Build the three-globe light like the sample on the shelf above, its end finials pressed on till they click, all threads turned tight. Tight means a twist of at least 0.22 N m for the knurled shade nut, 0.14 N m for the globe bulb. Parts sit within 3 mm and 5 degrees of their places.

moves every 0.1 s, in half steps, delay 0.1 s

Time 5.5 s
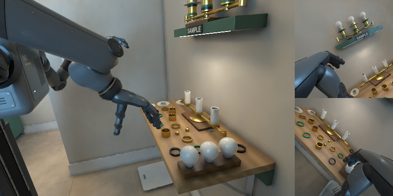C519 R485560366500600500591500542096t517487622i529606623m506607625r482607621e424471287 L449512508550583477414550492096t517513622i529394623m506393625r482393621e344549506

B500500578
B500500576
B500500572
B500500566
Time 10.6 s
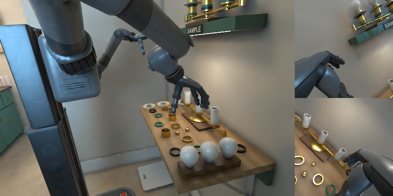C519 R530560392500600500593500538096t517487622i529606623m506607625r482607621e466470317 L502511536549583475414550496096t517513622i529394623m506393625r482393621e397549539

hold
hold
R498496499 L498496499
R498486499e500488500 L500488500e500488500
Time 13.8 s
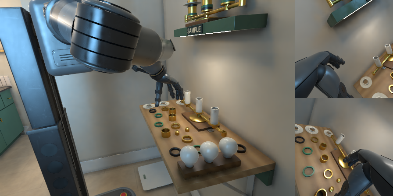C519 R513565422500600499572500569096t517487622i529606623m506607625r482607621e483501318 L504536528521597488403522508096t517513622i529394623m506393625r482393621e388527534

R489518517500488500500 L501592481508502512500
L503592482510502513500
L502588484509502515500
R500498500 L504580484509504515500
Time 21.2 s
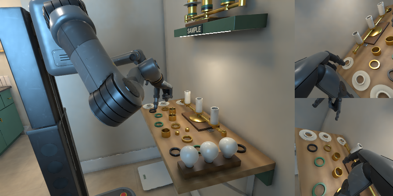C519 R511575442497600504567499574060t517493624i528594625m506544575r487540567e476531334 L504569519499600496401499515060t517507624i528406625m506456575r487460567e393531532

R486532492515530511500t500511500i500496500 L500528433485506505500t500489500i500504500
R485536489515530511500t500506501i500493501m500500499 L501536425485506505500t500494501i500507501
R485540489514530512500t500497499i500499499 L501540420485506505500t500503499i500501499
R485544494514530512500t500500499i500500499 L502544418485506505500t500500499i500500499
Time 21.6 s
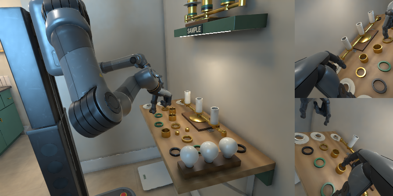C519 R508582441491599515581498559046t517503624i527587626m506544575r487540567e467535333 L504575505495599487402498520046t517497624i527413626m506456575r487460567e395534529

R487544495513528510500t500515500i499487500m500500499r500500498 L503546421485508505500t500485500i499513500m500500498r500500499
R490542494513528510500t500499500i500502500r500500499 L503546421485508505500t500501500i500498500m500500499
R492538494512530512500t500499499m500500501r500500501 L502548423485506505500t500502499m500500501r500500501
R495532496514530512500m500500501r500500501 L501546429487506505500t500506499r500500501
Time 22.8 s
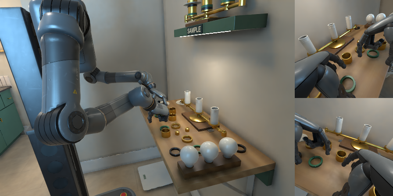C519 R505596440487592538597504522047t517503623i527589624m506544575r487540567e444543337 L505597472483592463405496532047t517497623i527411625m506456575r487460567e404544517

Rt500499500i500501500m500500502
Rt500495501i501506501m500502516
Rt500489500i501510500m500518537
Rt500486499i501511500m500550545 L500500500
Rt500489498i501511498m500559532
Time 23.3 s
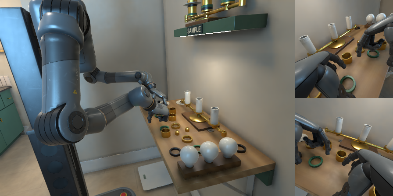C519 R505596440487592538597504522062t517496623i528597625m506551602r487540567e444543337 L505597472484592463405496531047t517497623i527411625m506456575r487460567e404544517

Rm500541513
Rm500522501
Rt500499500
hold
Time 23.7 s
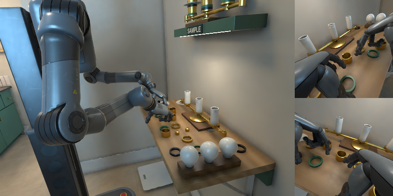C519 R505596440487592538597504522096t517488622i529603624m506602625r487540567e444543337 L505597472484592463405496531047t517497623i527411625m506456575r487460567e404544517

hold
R510482496490504498500t500510502i500498500m500496500
R522468490483508495500t500516502i499492500m500491500 L499502502
R543470479481508494500t500517501i499490500m500488500 L499502502
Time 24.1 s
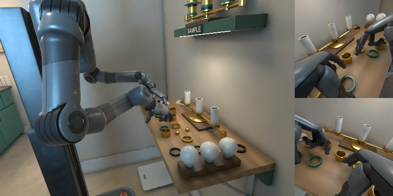C519 R506594439489593534598504520094t517492623i529601625m506604625r487540567e445543338 L505597472484592463405496531047t517497623i527411625m506456575r487460567e404544517

R566482467478508495500t500512500i499491499m500488500
R580494460478508495500t500511500i499492499m500488500
R581504456478510495500t500510500i499489500m500488500
R576510458478510495500t500511500i499488500m500488500
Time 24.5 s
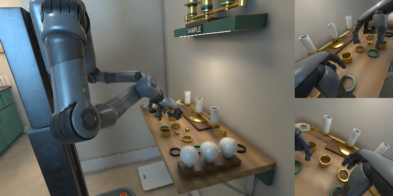C519 R521591431495598519599503513064t517509624i527589625m506589625r487540567e454543340 L505598472484592463405496531047t517497623i527411625m506456575r487460567e403544517

R569512464479508493500t500506500i499488500m500488500e543496511
R555510473479508493500i500495500m500495500e539498516
R538508481481508494500t500502500i500496500m500495500e528502520
R519504491488506497500t500499500i500499500m500499500
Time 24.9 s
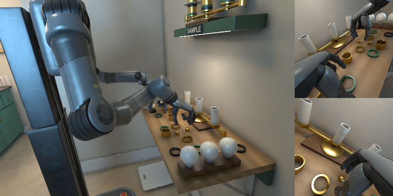C519 R535593423499600504600501506044t517517624i526577625m506578625r487540567e462543344 L504598472484592463405496531047t517497623i527411625m506456575r487460567e403544517

Rt501509499i500494499m500494499r500500499
Rt500501500i500499500m500499500r500501500
Rt500509499i500495500m500496499r500500499
R500504500t499500500i500499500m500498500r500500501 L500502500t500499498i500503496
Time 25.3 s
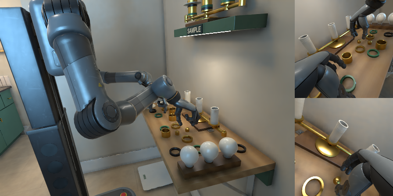C519 R536593422500600500600500504036t517521623i526573624m506574624r487540566e463543344 L504598472484592463405496531047t517497623i527411625m506456575r487460567e403544517

R502516501t500503500i500495500m500496500 L503520499t500495493i500505493
R502528501t500502501i500496500m500496501 L503538499i500504493
R500532500t500503500i500496500m500496500 L502540501t500496493i500504493
R500528500t500504500i500496500m500496500 L500532500t500496493i500504493e503506488
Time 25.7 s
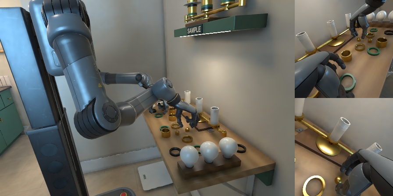C519 R537598422500600500600500504029t517524624i526569625m506570625r487540567e462544345 L505603472483592463405495532039t517492617i527416618m506456575r487460567e405545515

R500516500t500505500i500496500m500495500 L501522498t500496493i500505493e503506488
Ri500496500 L498520499t499494494i500505495
Rt500504500i500496500m500495500 L500516500t499494496i500505497
Rt500504500i500495500m500495500 L502514501t498494498i499504499
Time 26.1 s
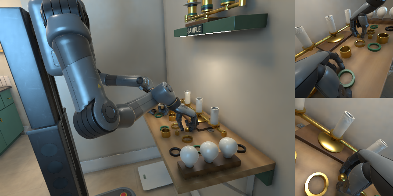C519 R536601422500600500600500504019t517529624i525564625m506564625r487540567e462544346 L505607472483592463405495531031t519487609i527422610m506456575r487460567e405546514

Rt500504500i500495500m500495500 Lt498495500i500505500
Rt500504500i500495500m500495500 Lt498499500i500501500
R502498501t500503499i500499499m500499499r500500499 Lt498497500i500502499m500500499r500500499
R502494501t501507498i500498499m500498499r500500497 Lt498496500i500503499m500500497r500500497
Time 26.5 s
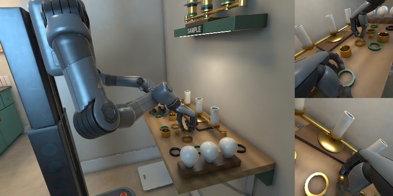C519 R537600422500600500600500504013t517530624i525560625m506560625r487540567e462544345 L505607472484592463405496531027t519484607i527425609m506456575r487460567e405546514

R502480494498498499500 L500500500
R502468486498494499500t500508498i500496499m500496499r500500497 L500490500t498496500i500504499m500500497r500500497
R500456468500492500500r500500497 L500474500m500500497r500500497
R499450450502494501500e496468446 L500456500
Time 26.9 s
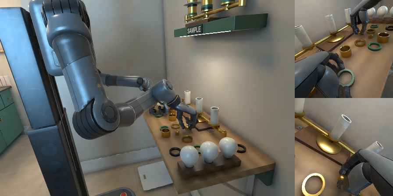C519 R537595420500600500600500507012t517532624i525561625m506561625r487540564e462542341 L505606472483592463405495531026t517483608i527425609m506456572r487460563e405546515

R507450431500494500500m500496498r500500497 L508438501t501496499m500500497r500500497
R519454423500494500500 L524424504500498500500
R538464425500494500500t501507498r500500497 L546422508500496500500i500504499m500500497r500499498
R556476432500494500500 L565424516500496500500
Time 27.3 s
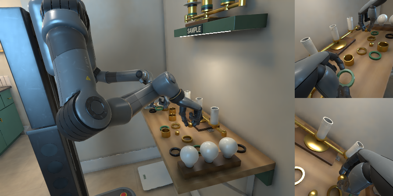C519 R538586407500600500599500511012t517532624i525561625m506560625r487540561e460535330 L507593473484592463405496531025t517482608i527425608m506456569r487460560e406544517

R575488451499494502500 L575430518499496502500t502496499m500500497r500499498
R587496469500494500500r500501499e548478498 L583436519
R583502487500494500500 L589448520500496500500
R574506500500494500500 L591456521501496498500
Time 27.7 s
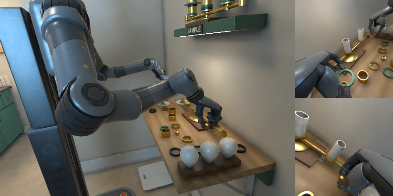C519 R556582395500600500599500517012t517532623i525561625m506560625r487541558e470527326 L526576477485591462404495528025t518482607i527425609m506456565r487459558e426541519

R558506507499494497500 L587470521501496498500
R540504508499494497500 L578484520501496498500
R520502504500496500500 L561496515501496498500
L543504511501496498500
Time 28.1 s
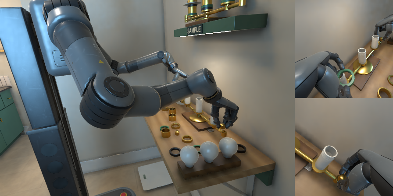C519 R568583396500600500598500521012t517532623i525561625m506560625r487541558e476527330 L545571481486591462403495525025t518482607i527425609m506456565r487459558e442536517

L522504505
R497498501501500498500 L506502502500498500500
hold
hold
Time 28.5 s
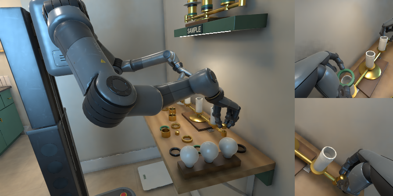C519 R568583396500600500598500521012t517532623i525561625m506560625r487541558e476527330 L549572482486591462403495524025t518482607i527425609m506456565r487459558e444535517

L501510498
L501520498
L501524498
L500522500
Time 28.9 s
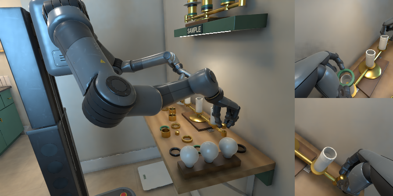C519 R568583396501600500598499521012t517532623i525561625m506560625r487541558e476527330 L549575481486591462403495523025t518482607i527425609m506456565r487459558e444535516

L500526500
L500534500
L500540500
L499546502
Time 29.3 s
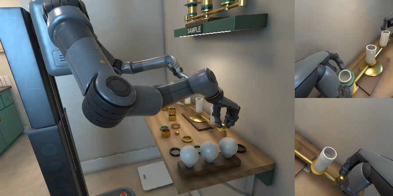C519 R568583396501600500598499521012t517532623i525561625m506560625r487541558e476527330 L549582481486591462403495523025t518482607i527425609m506456565r487459558e444536514

L499550502
L500548500501500498500
L502534501
L499520502
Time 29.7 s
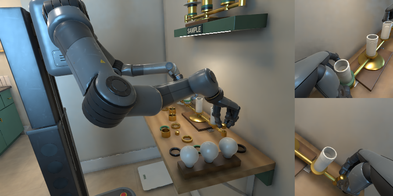C519 R568583396500600500598500521012t517532623i525561625m506560625r487541558e476527330 L549591481487591462403496524025t518482607i527425609m506456565r487459558e445537512

hold
L500502500
hold
R500500500
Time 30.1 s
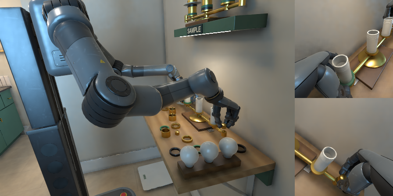C519 R568583396501600500598499521012t517532623i525561625m506560625r487541558e476527330 L549594481487591462403496524025t519482607i527425609m506456565r487459558e445537511

Rt501512497i500494499m500494498r500501500 L500500500t501498500i500504500r500499500
R503506499t503528489i499486495m500486494r500501501 L500496500t500499500i500501500
R504512500t506544476i498477490m500478488 L500490500t500501500i500499500r500501500
R504514500t508549468i498472486m500474484r500501500 L500472500t500501500r500501500
R500514500t509549468r500500499 L498452499t500502500i500498500
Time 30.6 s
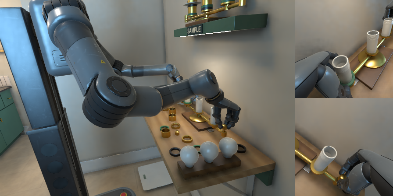C519 R568585396500600500598500521010t517534623i525560625m506560625r487542559e476528331 L549593481487591462403496524026t519482608i527424609m506456565r487458558e445537512

R497512501m500473483r500500498 L498432499t500503501i500498501
R498512499i498472485r500500498 L492420499t499507507i500493507m500500504r500500503
R500516500 L467426491t499507508i501493508m500500506r500501506
R500524500 L439440485499500502500i500495506m500501507
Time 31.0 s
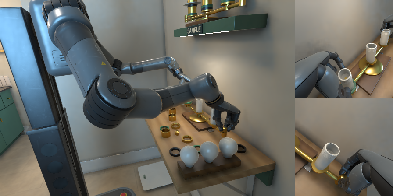C519 R568588396501600500598499521009t516535623i525559624m506560625r486542557e476529332 L548576481487592462403496523034t518488611i527419613m506456567r487459560e441537516

R499530497 L429452483t499503503m500500506r500500505
R501534498 L435460484r500500503
R501536498t509549467i498473487m500474485 L452472486
L468482489m500500501r500500501
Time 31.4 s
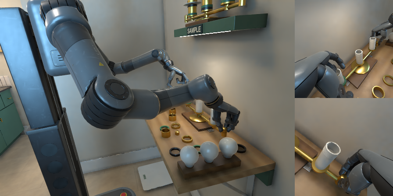C519 R568588396503600500598497521009t516534623i525559624m506559624r486542557e475530333 L534566478488592462403496523039t517492616i527416617m506456574r487460565e432539519

R499522497 L487494495r500500501
R499510497
R501506498
R501502498 L503500499
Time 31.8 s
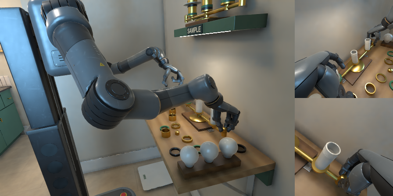C519 R568588396502600500598498521009t515534623i525559624m506560624r486542557e475530332 L529564477487592462403496523040t517492616i527416617m506456575r487460567e427540520

hold
hold
hold
hold
hold
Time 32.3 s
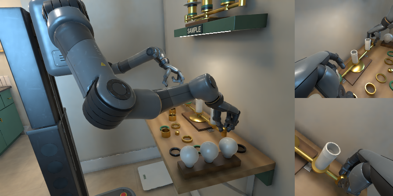C519 R568588396501600500598499521009t515534623i525559624m506560624r486542557e475529332 L529563477487592462403496523040t517492616i527416617m506456575r487460567e428540520

L503502499
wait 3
R501500498t509545473i498476488m500476486r500501499
Rt508540479i498480491m500480489
R501498498t506533484i499483493m500483491r500501498
R501494498t505527489i499487495m500486494r500501498
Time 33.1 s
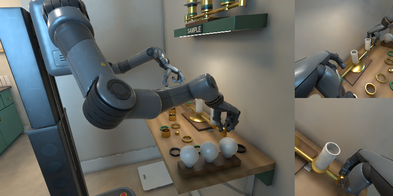C519 R568588396501600500598499521009t516534623i525559624m506560624r486543555e475529332 L529564477487592462403495523040t517492616i527416617m506456575r487460567e428540520

R501490498t503520493i499490496m500490495r500501498
R500488500t502512497i499494498m500493498
R500488500t501509498i500496499m500495498r500501500
Rt501507498m500496498r500500501
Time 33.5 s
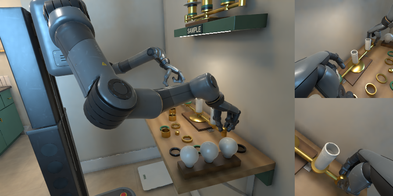C519 R568587396500600500598500521012t516532624i525560625m506560625r486544554e476529332 L530564477487592462403495523040t517492616i527416617m506456575r487460567e428540520

Rt501507498i500497499m500496498r500499502
Rt501506499m500497499r500499503
Rr500499504
Rt500506499r500499503 Lt500502502i500497503m500500505
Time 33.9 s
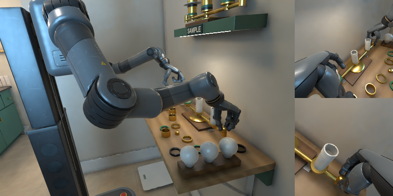C519 R568586395500600500598500521013t516531624i525561625m506560625r486542557e476529332 L529564477487592462403495523040t517492616i527416617m506456575r487460567e428540520

Rr500499503 Lt500508505i501490506m500495522
Rt500506498 Lt500515507i501486507m500472543
Lt500516504i501485504m500448544
Lt500513500i501492501m500444527
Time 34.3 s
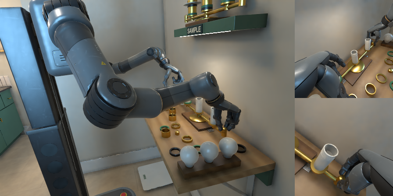C519 R568586395500600500598500521013t516531624i525561625m506560625r487542560e476529332 L529564477487592462403495523073t517506623i528400625m506433617r487460567e428540520

Lt500507499i501494499m500463507
Lm500481499
hold
Lm500496500
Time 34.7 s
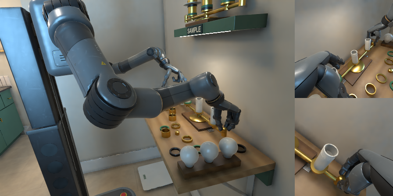C519 R568586396500600500598500521013t516531624i525561625m506560625r487542560e476529332 L529564477487592462403495523096t517513622i529394623m506394624r487460567e428540520

R498496499t500504499i500498500m500498499 L499498497500502500500t500498501i500502501m500504500
R498488499t500501500i500499500m500499500 L498492484504510495500t500492501i499508501m500511500
R496478498t500499500i500501500m500501500 L495488465509520493500t500489501i499511501m500513500
R484470496t500498500m500502500 L492500442510524491500t500486501i499511500m500513500
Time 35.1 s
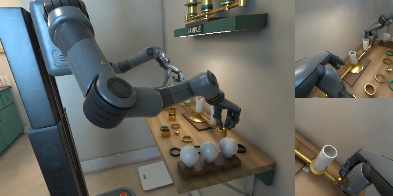C519 R568584395501600500598499521011t516532624i525560625m506560625r487542560e476528331 L529563475487593465404497528093t517509623i528400625m506400624r487460567e428540520

R469468491t500493500i501507500m500508500r500499503e487480473 L491518423510526491500t500490501i499511500m500512500
R445472481t501489500i501511500m500512500r500499504 L490532416510526491500i499512500m500512500
R424486475t501485500i501515500m500515500r500499505 L490538416511524489500i499512500m500512500
R417510470t501483500i502517500m500517500 L489542413511524489500t500498498i499512500m500511500
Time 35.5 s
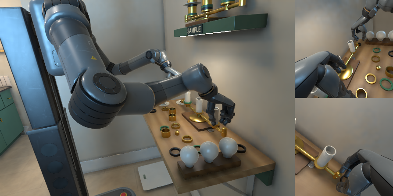C519 R557578392501600500598499521033t517522624i526571625m506572625r487540564e468524323 L527569456487596477413500549063t517496624i527416625m506417624r487460567e433541516

R424532468t500482500i502518500m500517500r500500502 L490544416510524491500t500493499i500505500m500505500
R440550473t500484500i502516500m500516500r500500501 L491548418510524491500t500490500i500505500m500504500
R456558480m500510499 L492550421508524490500t500489500i500503500
R471556486 L492552421508526490500t500496500m500503500
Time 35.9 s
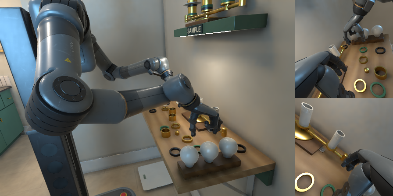C519 R543588386501600500598499521072t517502624i528591625m506591625r487540566e455524318 L525579437491599486423502564048t517488624i526424625m506424624r487460567e438542508

R484544491 L493552423510524491500t501479497i499512498m500512497r500500498
R493524497 L492552432511524489500t500498500i500501500m500501500r500499500
L490550440511524489500t500490498i500504499m500503499r500500499
L494542456510524491500t499505501i501494501m500494502r500500501
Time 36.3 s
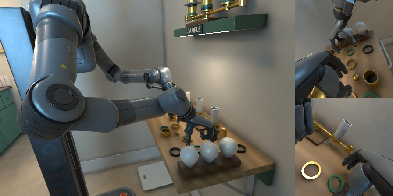C519 R541594385501600500598499522075t517500624i528592625m506592624r487540566e452526319 L523591422496600496437501578033t517478623i526429624m506429624r487459566e443543500

L496534472508522490500m500496501
L499518487505514493500t500505501
L499506497i500499500
hold
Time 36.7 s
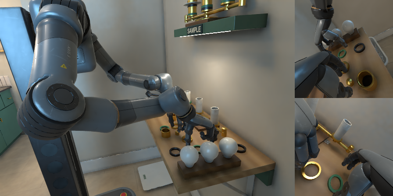C519 R541594385500600500598500521075t517500624i528592625m506592624r487540566e453526319 L523596418500600500446500584039t517481624i526425625m506425625r487460567e446542498

hold
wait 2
L498498499
R500500500
hold
